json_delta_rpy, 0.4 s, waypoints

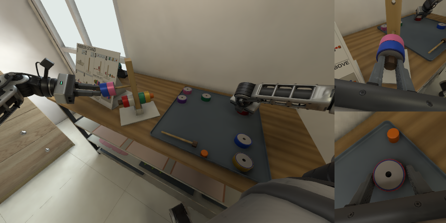R 374 -586 23, 14 -63 -77, -97 -23 0, 63. L 599 78 171, 5 -94 -35, -97 4 -24, 22. Base. Head -23 42. Camera 117 -33 415, 69 -29 -67, -39 -92 0

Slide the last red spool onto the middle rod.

{"right": {"position": {"x": 1.0, "y": 0.2, "z": -0.3}, "grip": 0.42}, "left": {"position": {"x": -2.5, "y": -50.4, "z": 0.0}, "rotation": {"roll": -0.1, "pitch": 0.0, "yaw": 0.0}, "grip": 0.00}, "base": {"forward": -0.1, "left": 0.0, "turn_left": 0.0}}
